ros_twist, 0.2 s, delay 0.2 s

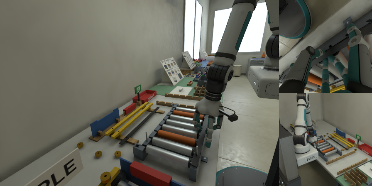R 340 297 60, 15 2 -99, 99 -2 15, 13, tips 0 -16 145, 90 -29 145, 8 11 146, -8 12 145, -100 -33 140. Base. Camera 294 873 421, 50 -81 -31, -86 -50 -8

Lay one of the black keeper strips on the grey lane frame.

twist: {linear: {x: 0.000, y: 0.000, z: 0.000}, angular: {x: 0.00, y: 0.00, z: 0.00}}
gripper: {position: 0.015}
thumb: {thumb_x: 0.000, thumb_y: -0.006, thumb_z: -0.005}
index: {index_x: 0.000, index_y: 0.000, index_z: 0.000}
middle: {middle_x: 0.004, middle_y: 0.006, middle_z: 0.000}
ring: {ring_x: -0.005, ring_y: 0.006, ring_z: 0.001}
little: {little_x: 0.000, little_y: 0.000, little_z: 0.000}
cmd_vel: {linear: {x: 0.000, y: 0.000}, angular: {z: 0.00}}
